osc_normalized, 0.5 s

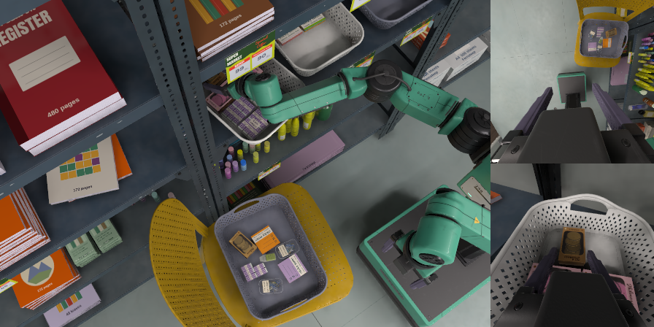R 491 -735 995, 22 -77 -60, -96 -27 0, 60. L 456 -43 1151, 0 0 -100, 0 -100 0, 80. Camera 802 -51 2200, -18 -32 -93, -83 55 -3

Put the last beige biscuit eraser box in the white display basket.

[0.065, 0.235, 0.313, -0.020, 0.003, -0.008, -0.50, 0.000, 0.000, 0.000, 0.000, 0.000, 0.000, -1.00]
